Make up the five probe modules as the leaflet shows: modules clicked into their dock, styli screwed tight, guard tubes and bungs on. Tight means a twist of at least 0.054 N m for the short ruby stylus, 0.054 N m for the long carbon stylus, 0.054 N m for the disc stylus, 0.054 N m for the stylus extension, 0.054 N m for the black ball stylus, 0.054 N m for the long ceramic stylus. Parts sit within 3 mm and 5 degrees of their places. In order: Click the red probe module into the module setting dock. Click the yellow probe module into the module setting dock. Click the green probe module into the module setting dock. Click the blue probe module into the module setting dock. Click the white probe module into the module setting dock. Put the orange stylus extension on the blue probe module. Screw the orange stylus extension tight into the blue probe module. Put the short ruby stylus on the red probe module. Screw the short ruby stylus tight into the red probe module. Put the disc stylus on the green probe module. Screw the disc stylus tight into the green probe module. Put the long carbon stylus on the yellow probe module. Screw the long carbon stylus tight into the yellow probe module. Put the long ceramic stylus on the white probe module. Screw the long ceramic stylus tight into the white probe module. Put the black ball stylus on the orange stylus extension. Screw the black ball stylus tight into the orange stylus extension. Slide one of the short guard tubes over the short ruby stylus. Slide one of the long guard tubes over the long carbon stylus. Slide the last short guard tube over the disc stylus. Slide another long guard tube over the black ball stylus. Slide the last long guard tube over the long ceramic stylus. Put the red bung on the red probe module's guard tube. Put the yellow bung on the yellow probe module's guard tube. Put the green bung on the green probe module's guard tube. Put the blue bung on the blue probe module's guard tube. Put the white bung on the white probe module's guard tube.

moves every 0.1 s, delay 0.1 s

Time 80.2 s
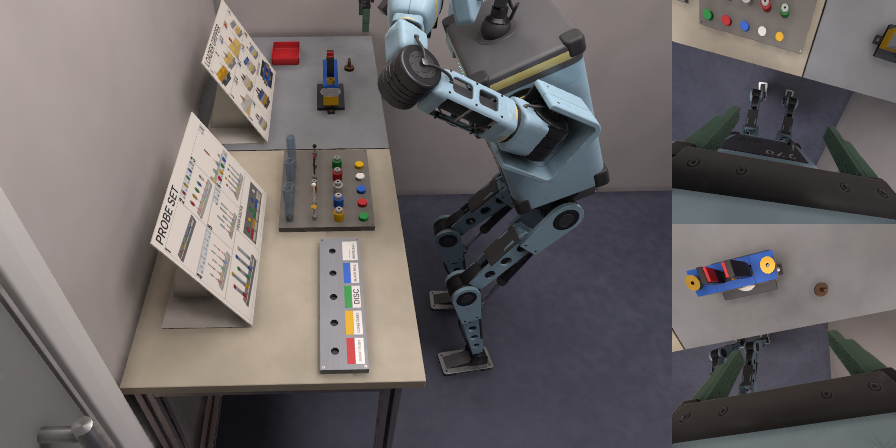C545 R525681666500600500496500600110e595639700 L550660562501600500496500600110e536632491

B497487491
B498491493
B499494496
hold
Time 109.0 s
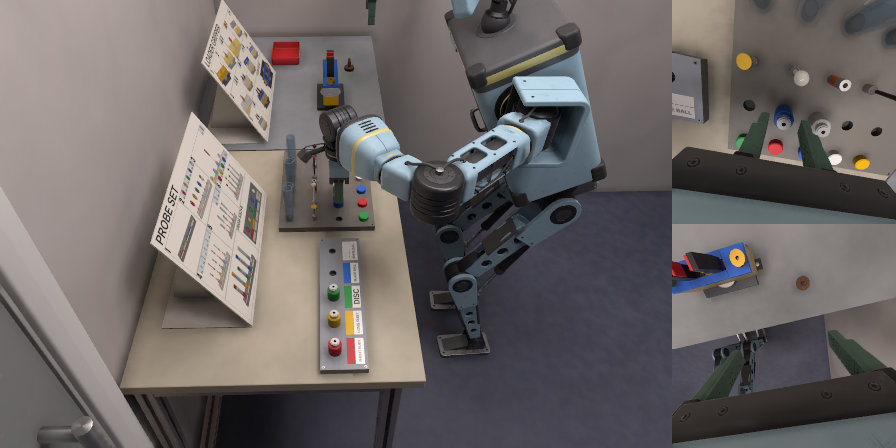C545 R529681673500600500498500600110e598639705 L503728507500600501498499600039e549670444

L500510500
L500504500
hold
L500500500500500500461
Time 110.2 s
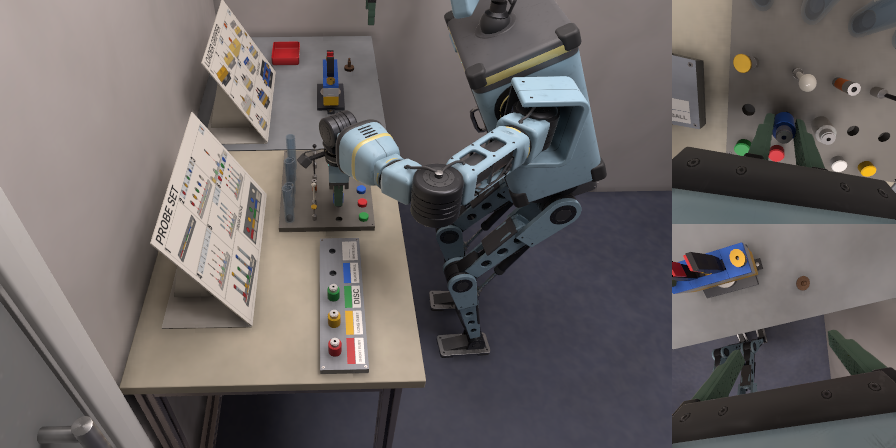C545 R529681673500600500498500600110e598639705 L502726505500600501498499600026e551669442

L497493449500498500500
L497497447500498500500
L497499448499498500500e526497481
L497500448499498500500e522497485
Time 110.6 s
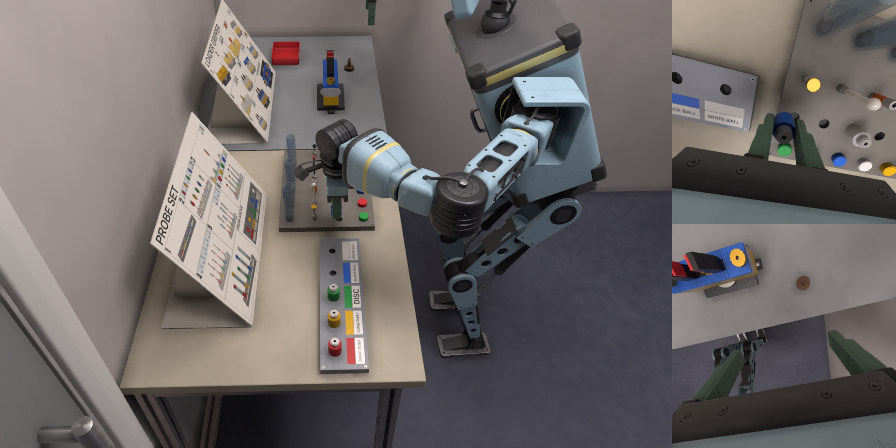C545 R529681673500600500498500600110e598639705 L501723483500600501495499600026e563668433

L497499448500498500500e522498486
L497500448500498500500
L496500448499498501500
L497504452499498500500
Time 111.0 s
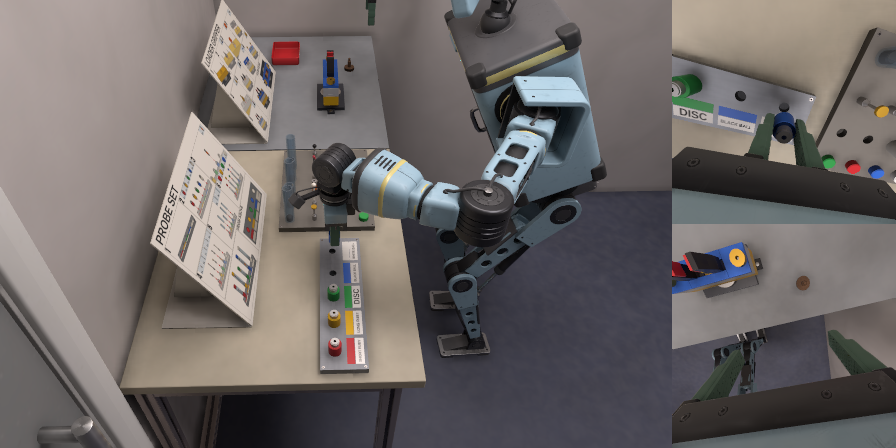C545 R529681673500600500498500600110e598639705 L499723461499600501492499600026e571668428

L498510468
L499516486
L500512496
hold
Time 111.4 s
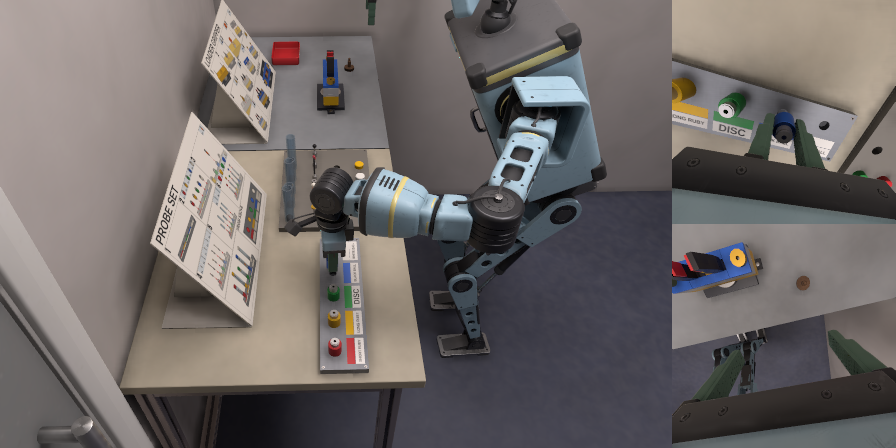C545 R529681673500600500498500600110e598639705 L498728449500600501491499600026e573670427

L500500500
hold
L500501500
L501503501
L502505501
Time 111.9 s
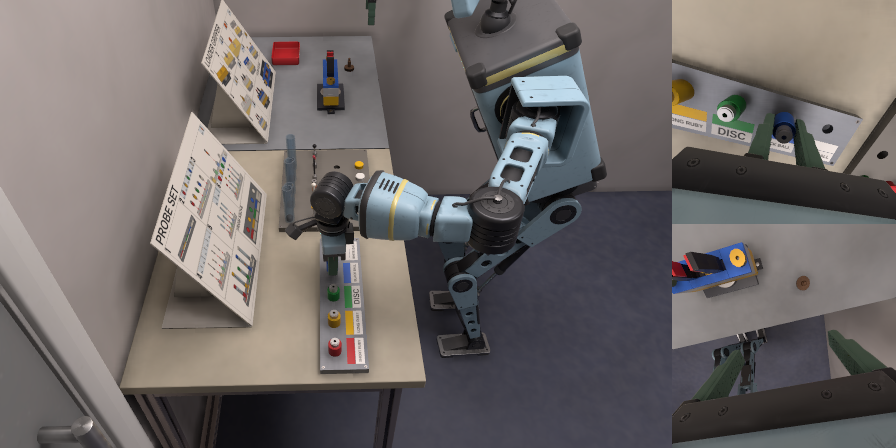C545 R529681673500600500498500600110e598639705 L498729449499600501491499600026e573670427

L501507501
L500509500
L501510500
L501511500
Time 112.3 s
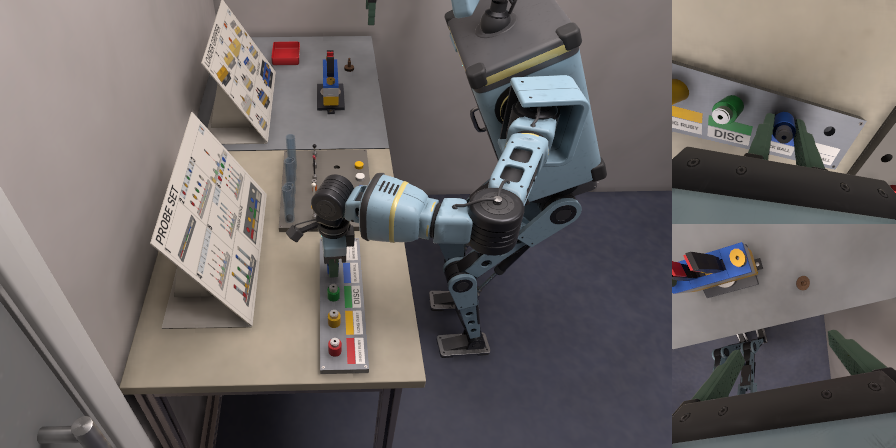C545 R529681673500600500498500600110e598639705 L499731449499600500491500600026e573671426

L501511500
L501508500
L501502500
L501498500
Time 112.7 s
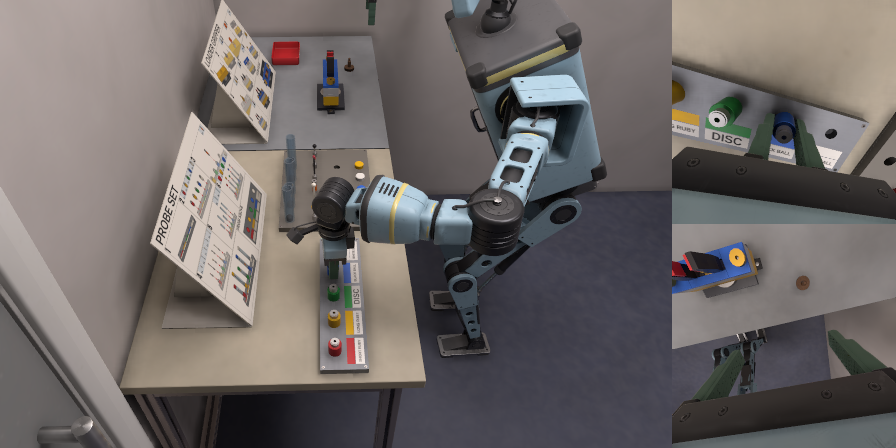C545 R529681673500600500498500600110e598639705 L499732449499600500491499600026e573671426

L500497500
hold
hold
L501497501500500500514
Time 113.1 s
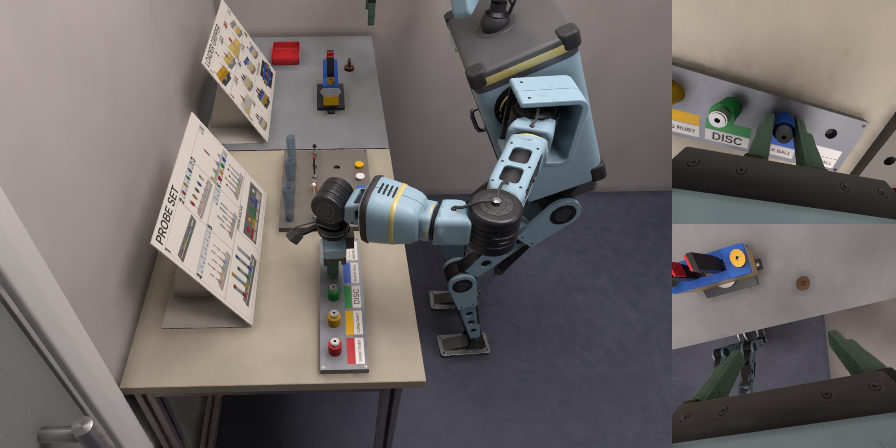C545 R529681673500600500498500600110e598639705 L499732449500600501491499600026e573671427

hold
hold
L500500500
L499494500
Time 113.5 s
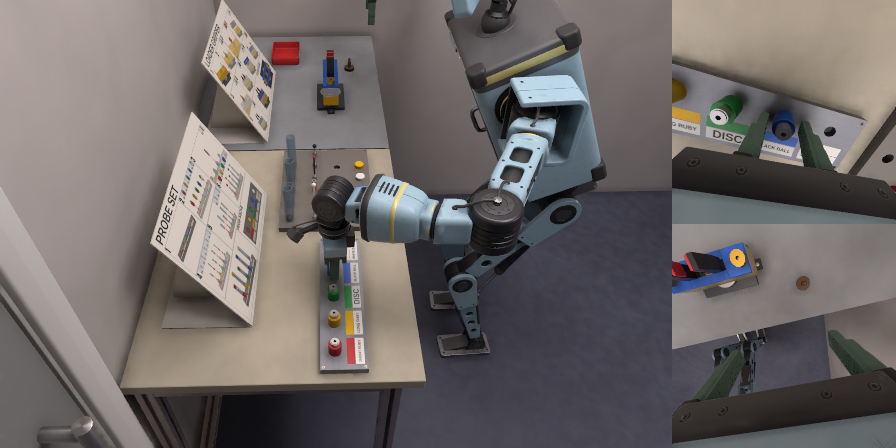C545 R529681673500600500498500600110e598639705 L499731450499600501491499600040e573671426

L500482500
L501471506
L501464516e496487502
L501469530500501500500e490487505
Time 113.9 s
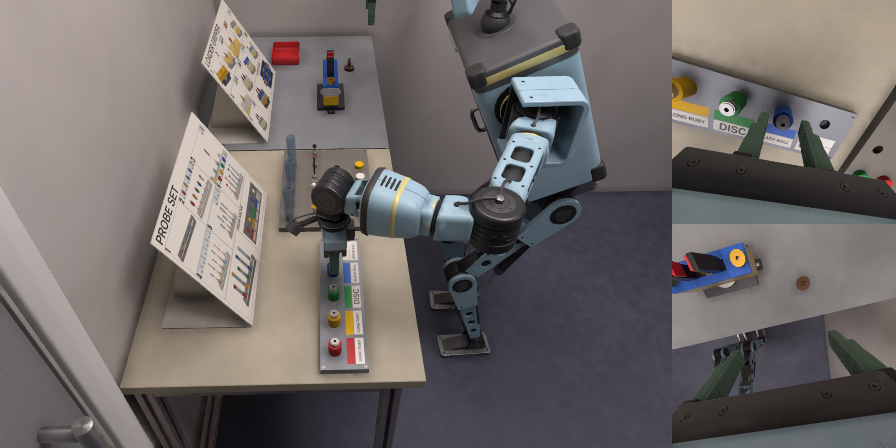C545 R529681673500600500498500600110e598638705 L499722451499600501491499600040e573668427

L501481542
L502493549500501500500
L501497551500502500500
L502500551
